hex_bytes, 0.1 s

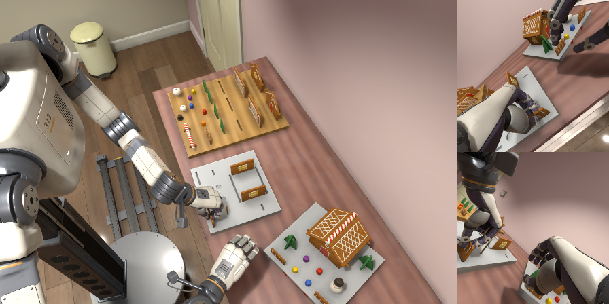R -33 959 361, 38 74 56, 43 -67 60, 30, tips 15 24 124, 21 69 126, 4 69 125, -12 70 122, -27 72 109. L -129 1016 490, -5 100 -2, -96 -5 -26, 1, tips 15 -39 125, 22 -56 125, 5 -55 124, -10 -40 66, -22 -39 59. Base. Camera 1070, -6 81 59, 100 7 0

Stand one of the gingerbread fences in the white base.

800800800800800800AF88008008008008008008008008008008008008008008007FE7FB81C800800800FFC800800800800800800800800800800800800800800800800800800
